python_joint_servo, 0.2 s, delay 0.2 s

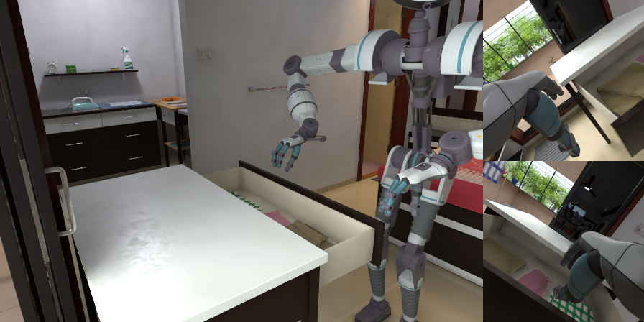R joints 42 87 -87 134 -46 -50 116, 445 -339 904, 50 7 -86, 86 10 50, 49, tips 22 24 153, 29 92 155, 6 94 154. L joints 39 78 -69 139 -6 -51 82, 469 255 920, 28 -6 -96, -94 17 -29, 115, tips 21 10 153, 30 -126 155, 6 -126 155. Torso joints 548. Base. Camera 1387 784 1394, -51 -80 -30, -84 55 -3
right.servo_j([0.741, 1.513, -1.517, 2.341, -0.796, -0.865, 2.033])
right.gripper.move(0.049)
right.move_thumb(0.022, 0.024, 0.153)
right.move_index(0.029, 0.092, 0.155)
right.move_middle(0.006, 0.094, 0.154)
left.servo_j([0.689, 1.355, -1.210, 2.418, -0.102, -0.895, 1.440])
left.gripper.move(0.115)
left.move_thumb(0.021, 0.010, 0.153)
left.move_index(0.030, -0.126, 0.155)
left.move_middle(0.006, -0.126, 0.155)
torso.move(0.548)
base.move(0.000, 0.000, 0.000)

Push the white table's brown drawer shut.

right.servo_j([0.636, 1.554, -1.584, 2.303, -1.099, -1.019, 2.258])
right.gripper.move(0.029)
right.move_thumb(0.022, 0.042, 0.150)
right.move_index(0.029, 0.079, 0.153)
right.move_middle(0.006, 0.085, 0.154)
left.servo_j([0.542, 1.513, -1.215, 2.380, -0.467, -0.752, 1.759])
